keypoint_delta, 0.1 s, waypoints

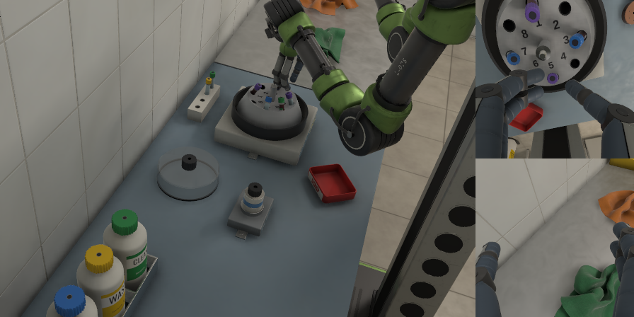R 304 716 1746, -37 54 76, 91 4 42, 126, tips 0 -75 146, 12 74 147, -12 74 147. L 223 795 1243, 3 100 1, 63 -3 78, 24, tips 0 21 145, 12 -20 146, -12 -20 146. Base. Camera 973, 7 65 75, 99 -11 0

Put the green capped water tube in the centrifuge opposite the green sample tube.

R500500500499500500499500500 L485486509496500509484500507t500501500i500499500m500500500
